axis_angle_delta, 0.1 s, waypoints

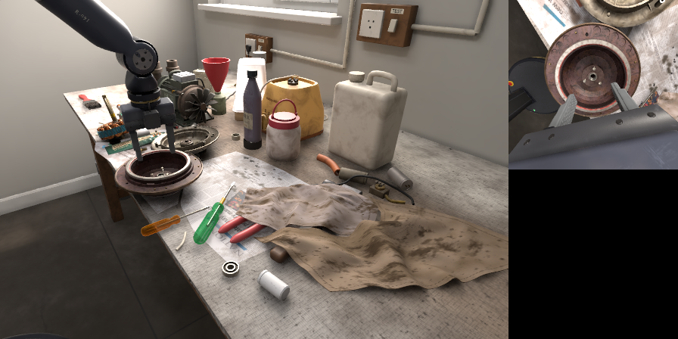R 566 17 109, 3 3 -100, 99 -15 3, 68. Base. Camera 348 -702 461, 50 71 -49, 82 -58 0

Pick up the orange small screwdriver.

position: -2.5 -3.4 1.4; rotation: 0.30 -0.31 -0.90 20.6; gripper: 6.5
base: -0.1 0.0 0.0
